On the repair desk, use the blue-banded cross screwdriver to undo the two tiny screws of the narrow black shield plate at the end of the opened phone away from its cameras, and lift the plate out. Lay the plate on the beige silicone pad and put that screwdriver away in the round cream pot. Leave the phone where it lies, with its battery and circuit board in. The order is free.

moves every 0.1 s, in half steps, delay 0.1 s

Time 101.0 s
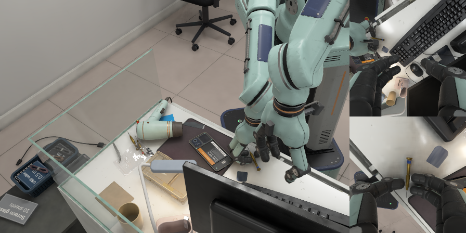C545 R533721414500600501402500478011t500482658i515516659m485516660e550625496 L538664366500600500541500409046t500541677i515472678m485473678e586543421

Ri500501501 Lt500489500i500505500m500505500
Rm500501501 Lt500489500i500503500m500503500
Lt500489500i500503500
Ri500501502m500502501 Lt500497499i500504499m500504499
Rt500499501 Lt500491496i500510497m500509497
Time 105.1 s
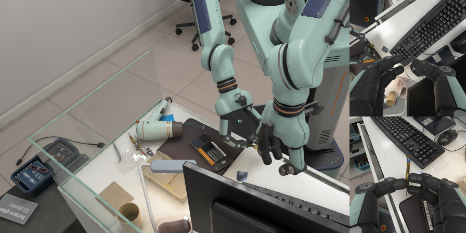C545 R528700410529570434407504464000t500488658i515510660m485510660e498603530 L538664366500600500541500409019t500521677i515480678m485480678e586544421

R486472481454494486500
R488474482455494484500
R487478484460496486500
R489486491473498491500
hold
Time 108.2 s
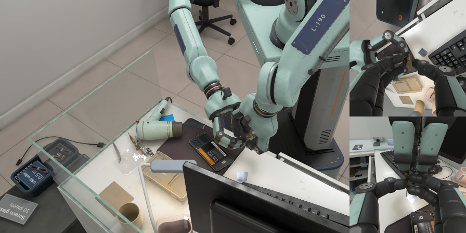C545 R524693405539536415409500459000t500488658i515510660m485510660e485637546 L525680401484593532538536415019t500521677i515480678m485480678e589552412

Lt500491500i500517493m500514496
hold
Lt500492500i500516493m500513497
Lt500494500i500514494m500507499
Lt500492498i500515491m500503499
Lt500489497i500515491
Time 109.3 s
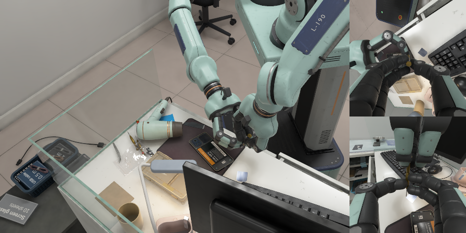C545 R524692405539536415409500459000t500488658i515510660m485510659e485637546 L525680401484594532538535415000t500513677i515494672m485496674e589552412

hold
hold
Lt500496499i500513495
Lt500494498i500514494
Lt500491497i500514493
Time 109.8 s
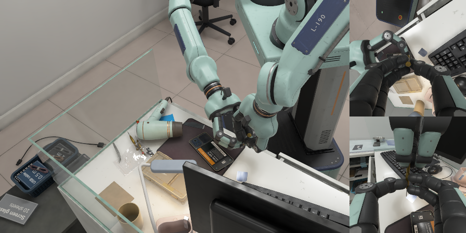C545 R524693405539536415409500459000t500488658i515510659m485510660e485637546 L525680401484593532538535415000t500514677i515493672m485496674e589552412

Lt500486494i500515491
Lt500483492
Lt500480490i500515491
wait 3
Rt500503499i500497499m500498500
Rt500500501i500499500m500499500
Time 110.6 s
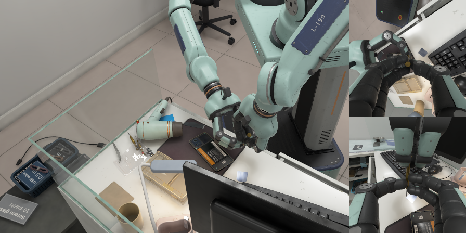C545 R524692405539536415409500459000t500488658i515510659m485510660e485637546 L525680401484594532538535415000t500512676i515493672m485496674e589552412

Rt500499500i500501500m500501500
hold
Rt500499500i500502500m500502500
Rt500498500i500502500m500502500
Rt500494500i500506500m500506500
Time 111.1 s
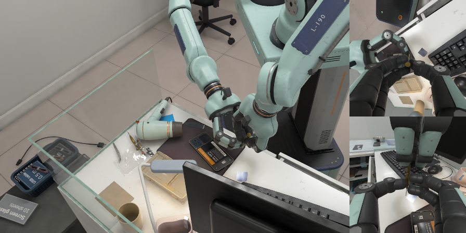C545 R524693405539536415409500459002t500486658i515511659m485511660e485637546 L525680401484594532538535415000t500512676i515492672m485496674e589552412

Rt500490500i500509500m500509500
hold
Rt500496500i500505501
hold
Rt500501500m500501500
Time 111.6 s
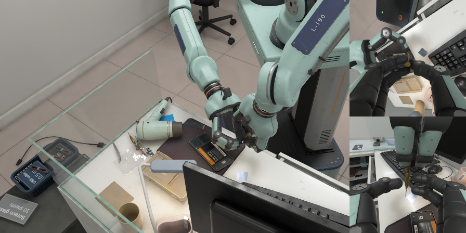C545 R524693405539536415409500459021t500477658i515520660m485520660e485637546 L525680401484593532538536415000t500511676i515492672m485496674e589552412

hold
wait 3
R493494517
R485486533
R475476552
R469472565
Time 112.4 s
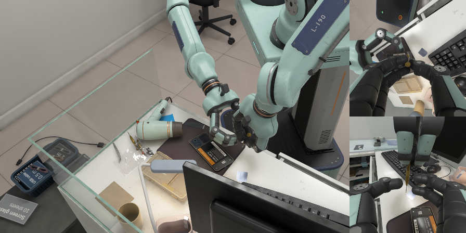C545 R522691409539536415409500459020t500478658i515520660m485520660e483636550 L525680401484593532538536415000t500511676i515492672m485496674e589552411

R467470582502500501500
R469468589506502502500 L497500501
R474472586510504506500 L486504503495490496500
R481476579517508511500 L475510503490482492500
R485480574521510513500 L468512504487478490500
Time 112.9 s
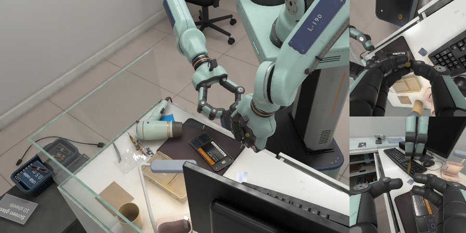C545 R514683432533543416407498463020t500478658i515520660m485520660e475616570 L522681401485595528545532416000t500511676i515492672m485496674e586552412

R485480574523510513500 L467510506487476490500
R486480578523510513500 L465510505487476490500
R487480581524512516500 L465512505487476488500
R488480584524512516500 L464512505487474488500
R485478585526512517500 L464512505485474490500
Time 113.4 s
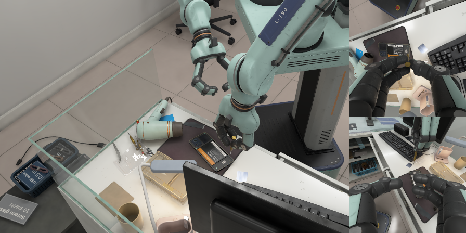C545 R510678453518562423404492472020t500478658i515520660m485520660e484581575 L513685402490598515565518426000t500511676i515492672m485496674e575550413

R484478588526512517500 L461514506485474490500
R485476591527512518500 L459514505486472488500
R485478595529514518500 L457514504484470487500
R485476595529514518500 L459512505484472487500
R486476589526514517500 L474508505490482494500
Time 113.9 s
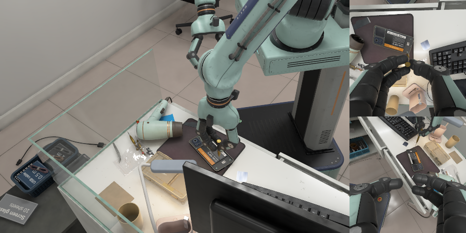C545 R506673478499579438403483480020t500478658i515520660m485520660e507549577 L503689403499600500582501443000t500511676i515492672m485496674e561552414

R485480580524512516500
R488482573522512515500 L501500498498500499500
R489482565521510513500
R489484560519510512500
R489486558519510512500
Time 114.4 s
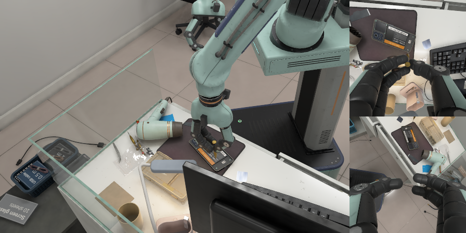C545 R502669496485587452404476486020t500478658i515520660m485520660e527536576 L502689402500600498584499445000t500511676i515492672m485496674e559553414

R490486556519510512500
R490486556519508512500
R490488556517508511500
R491490544513508510500
R495494522
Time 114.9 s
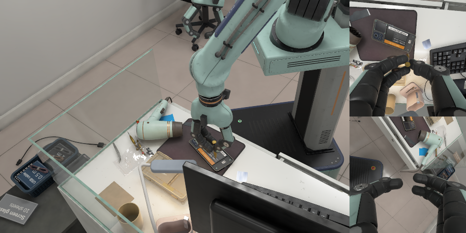C545 R500666512473590467406468489020t500478658i515520660m485520660e550528572 L502689403500600498584499445000t500511676i515492672m485496674e559553414

hold
hold
hold
L501500503499536502500
L500502504499572502500e515506489
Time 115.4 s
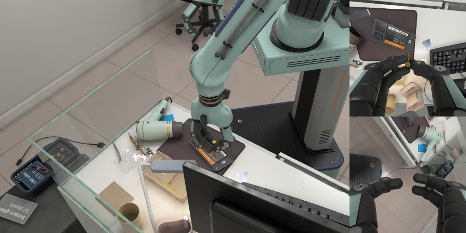C545 R499666513472591468406467490020t500478658i515520660m485520660e552528570 L502689403500600498582499443000t500511676i515492672m485496674e559553414

L500504504501586503500
L500506504501586503500
L500506504501586503500
L501508503501586503500
L501510503501586503500
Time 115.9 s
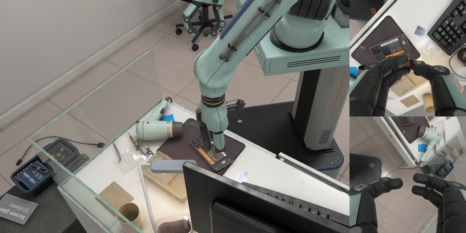C545 R499666513472591469406467489020t500478658i515520660m485520660e552528570 L502690404497600500519500402000t500511676i515492672m485496674e562554411

L502512501502586501500e516522476
L504512501502584501500e518528471
L502512501502578501500e515526474
L500508500502548501500
L500506500500518500500
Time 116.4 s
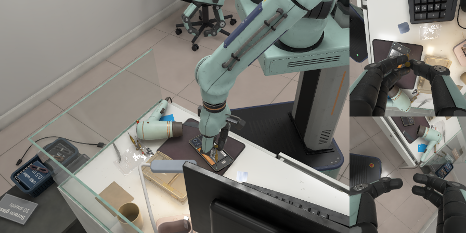C545 R499666512472591469406467489020t500478658i515520660m485520660e552528570 L502694404497600504447502415000t500511676i515492672m485496674e566561405

L499504502
L499504502
hold
hold
hold
L501502503
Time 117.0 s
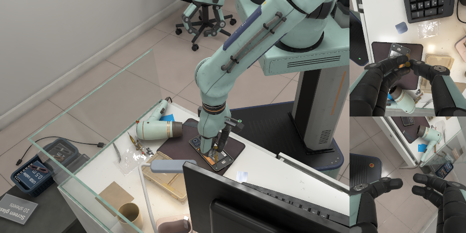C545 R499666513472591469406467489020t500478658i515520660m485520660e552528570 L502695404497600504446502416000t500511676i515492672m485496674e566561404

L501506503
L499508502
L499508502
L500508500
L500508500
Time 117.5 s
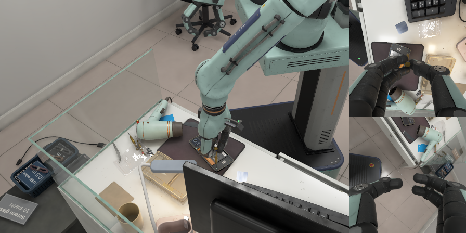C545 R499666512472591469406467489020t500478658i515520660m485520660e552528570 L502696405497600504446502416000t500511676i515492672m485496674e565562404

hold
Lt500498499i500512496
Lt500497499
Lt500496499
Lt500491497i500513495
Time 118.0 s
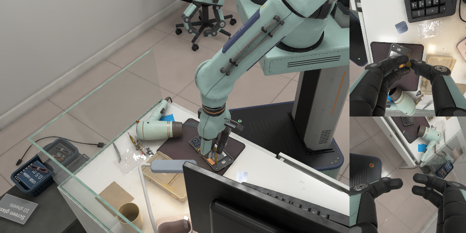C545 R499666513472591469406467489020t500478658i515520660m485520660e552528570 L502697404497600504446502416000t500514677i515494672m485496674e565563404

Lt500487496i500514494
Lt500484494i500515492
L500504500500482500500e491494507
L501506498500450500500e473478524
L499504497500428500500
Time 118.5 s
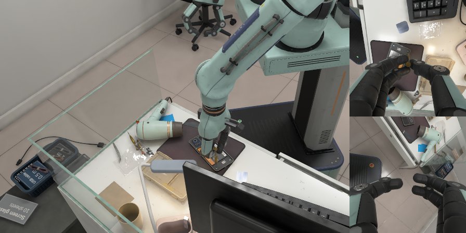C545 R499666513472591469406467489020t500478658i515520660m485520660e552528570 L502697404497600503454501411000t500512677i515493673m485496674e564562404

L499504497500418500500
L501504496500416500500
L503504497502416501500
L503504497500418500500
L503504497500418500500
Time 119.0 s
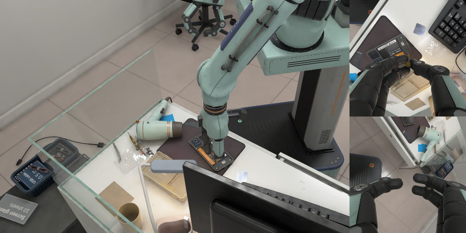C545 R499666513472591469406467489020t500478658i515520660m485520660e552528570 L502696403495600501525502403000t500512677i515493673m485496674e559557410

L503504497500416500500
L503504497500416500500
L503504499500416500500
L504504500500416500500
L504504500500416500500
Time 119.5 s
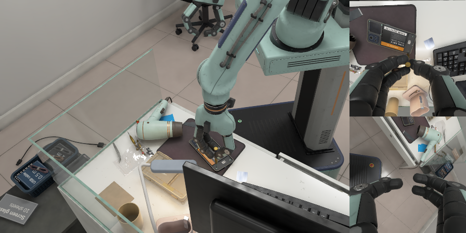C545 R499666513472591469406467489020t500478658i515520660m485520660e552528570 L503696402496600496588502452000t500512677i515493673m485496674e554554415

L504504500500416500500
L504504500500414500500
L504504501500410500500
L504504501500408500500
L506504502500406500500
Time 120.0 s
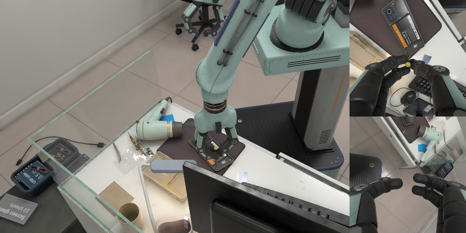C545 R499666513472591469406467489020t500478658i515520660m485520660e552528570 L504696402499600495598502521000t500512677i515493673m485496674e551552418

L506504502500406500500
L503504503500404500500e484502507
L502504505500400500500
L502504505500396500500
L502504505500394500500
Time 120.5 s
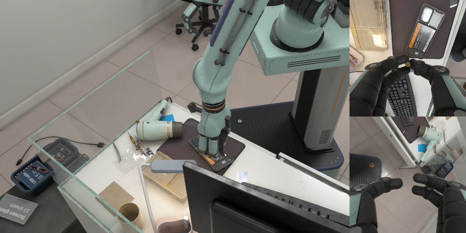C545 R499666513472591469406467489020t500478658i515520660m485520660e552528570 L505696403503600496547502588000t500512677i515493673m485496674e547551421

L500504504500392500500
L500504506500390500500
L498504506500388500500
L498504506500386500500
L496504505502382501500
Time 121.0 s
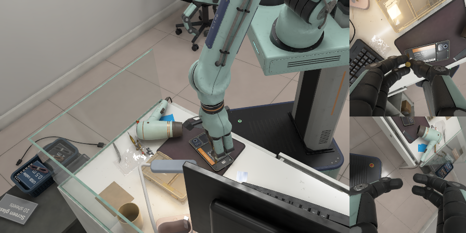C545 R499666513472591469406467490020t500478658i515520660m485520660e552528570 L504696405505600501444502583000t500512677i515493673m485496674e541551426

L495504502502380501500e485502509
L495504502500380500500
L495504502501380498500
L495504502501378498500e481500514
L494506498500378500500
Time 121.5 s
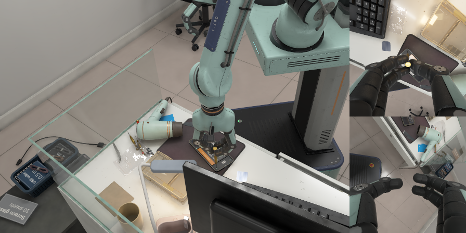C545 R499666513472591468406467489020t500478658i515520660m485520660e552528570 L503696405501600505401502489000t500512677i515493673m485496674e537550430

L497506497500380500500
L497504497500390500500
L496504499500408500500
L498506499500422500500
L501506498500432500500
